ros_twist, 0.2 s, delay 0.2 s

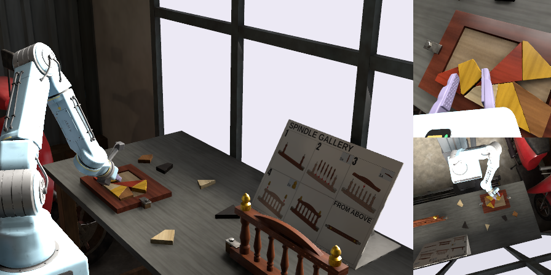R 462 291 41, 62 41 -67, 55 -84 0, 43. Base. Camera -257 -1257 842, 54 76 -36, 82 -58 -1

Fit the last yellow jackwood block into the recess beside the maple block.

twist: {linear: {x: 0.000, y: 0.000, z: 0.000}, angular: {x: 0.00, y: 0.00, z: 0.00}}
gripper: {position: 0.037}
cmd_vel: {linear: {x: 0.000, y: 0.000}, angular: {z: 0.00}}
